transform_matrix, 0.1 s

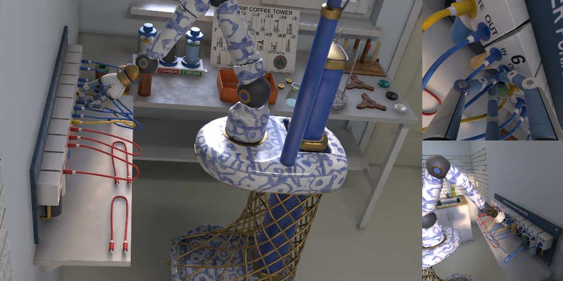R 599 -76 187, 75 0 -67, 34 -86 38, 11, tips 0 -10 146, 19 11 146, -8 5 147. Base. Camera 508 1518 1253, -17 -79 -59, -98 11 14
matrix: 0.576 0.336 0.746 0.599 0.504 -0.863 -0.001 -0.076 0.644 0.377 -0.666 0.187; gripper: 0.011; thumb: 0.000 -0.010 0.146; index: 0.019 0.011 0.146; middle: -0.008 0.005 0.147
base: 0.000 0.000 0.000

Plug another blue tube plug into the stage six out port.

matrix: 0.577 0.336 0.744 0.599 0.504 -0.864 0.000 -0.076 0.643 0.376 -0.668 0.186; gripper: 0.000; thumb: 0.000 0.005 0.139; index: -0.001 0.000 0.137; middle: 0.010 -0.006 0.135
